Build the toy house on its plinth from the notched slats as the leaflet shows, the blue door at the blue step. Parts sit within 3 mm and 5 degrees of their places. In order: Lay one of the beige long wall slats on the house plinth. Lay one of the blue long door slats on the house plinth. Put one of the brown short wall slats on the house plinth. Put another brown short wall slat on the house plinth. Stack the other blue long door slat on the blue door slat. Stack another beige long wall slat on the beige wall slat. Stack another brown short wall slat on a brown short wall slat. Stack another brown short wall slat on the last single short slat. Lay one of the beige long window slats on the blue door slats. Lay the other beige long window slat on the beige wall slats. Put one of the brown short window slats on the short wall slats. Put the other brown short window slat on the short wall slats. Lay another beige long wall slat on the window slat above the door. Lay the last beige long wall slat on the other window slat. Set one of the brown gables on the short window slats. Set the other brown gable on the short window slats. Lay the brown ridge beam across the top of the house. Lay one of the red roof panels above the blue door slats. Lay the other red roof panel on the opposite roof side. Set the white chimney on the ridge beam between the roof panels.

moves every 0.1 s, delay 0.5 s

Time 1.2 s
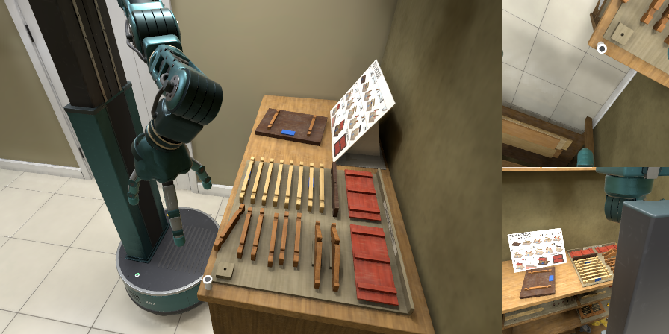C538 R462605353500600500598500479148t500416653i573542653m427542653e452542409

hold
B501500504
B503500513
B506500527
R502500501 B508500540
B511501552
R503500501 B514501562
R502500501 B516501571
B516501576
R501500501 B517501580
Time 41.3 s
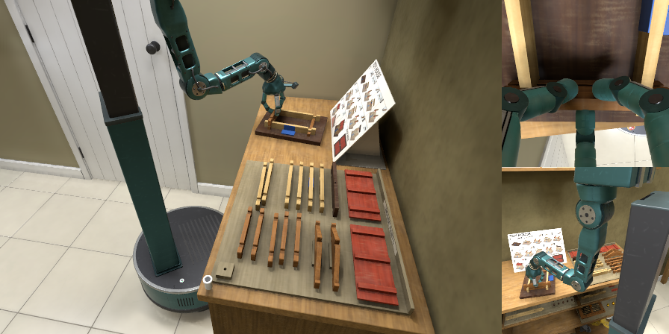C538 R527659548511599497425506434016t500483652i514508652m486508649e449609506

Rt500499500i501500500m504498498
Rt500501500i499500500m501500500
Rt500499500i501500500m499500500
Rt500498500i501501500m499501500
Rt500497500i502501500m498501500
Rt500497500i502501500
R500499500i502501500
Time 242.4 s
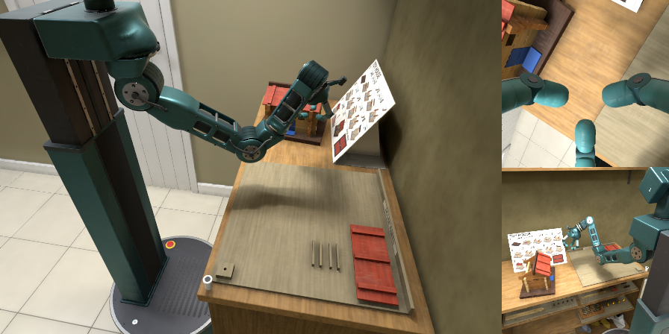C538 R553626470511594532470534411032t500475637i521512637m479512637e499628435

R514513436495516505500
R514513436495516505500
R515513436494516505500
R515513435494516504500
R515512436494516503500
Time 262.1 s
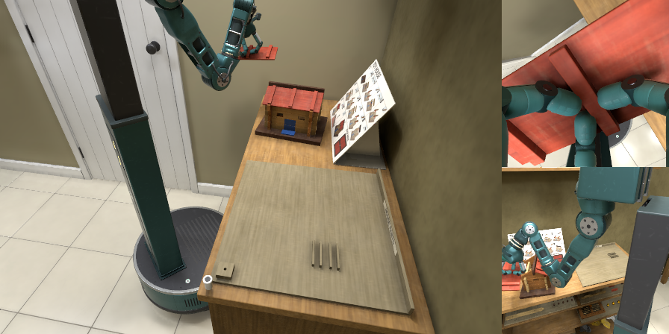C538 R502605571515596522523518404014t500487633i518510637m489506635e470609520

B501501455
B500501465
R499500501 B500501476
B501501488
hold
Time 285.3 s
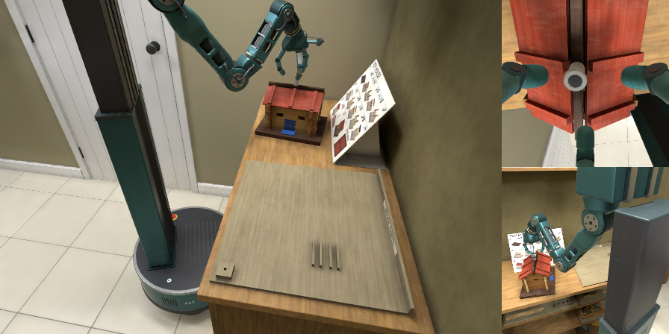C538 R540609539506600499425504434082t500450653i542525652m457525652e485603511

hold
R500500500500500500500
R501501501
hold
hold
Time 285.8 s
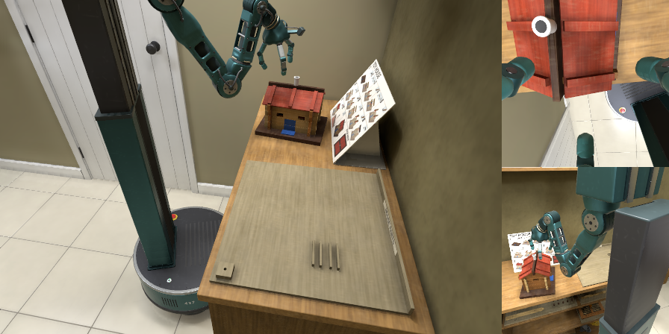C538 R525602532519598507426519436098t500442652i550529653m450529652e477609507

hold
hold
hold
hold
hold
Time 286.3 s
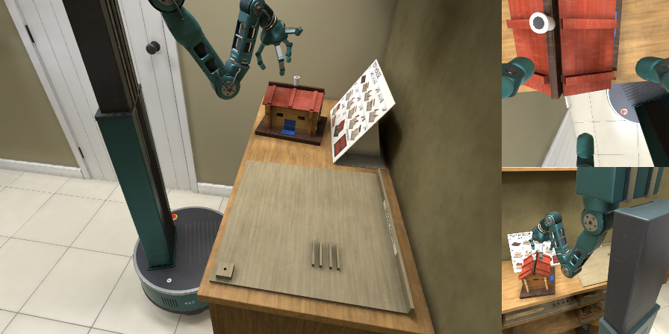C538 R525602532519598507426519436098t500442652i550529653m450529652e476609507

hold
hold
hold
hold
hold
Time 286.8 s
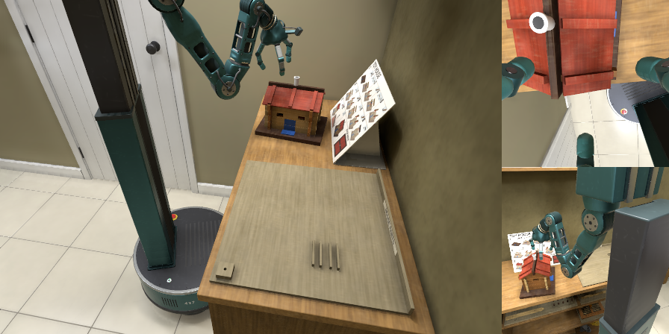C538 R525602532519598507426519436098t500442652i550529653m450529652e477609507

hold
hold
hold
hold
hold
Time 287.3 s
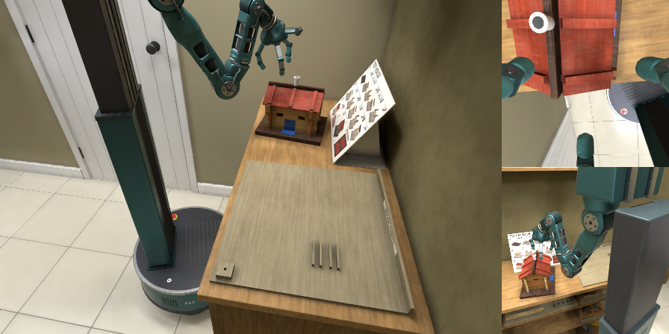C538 R525602532519598507426519436098t500442652i550529653m450529652e477609507

done
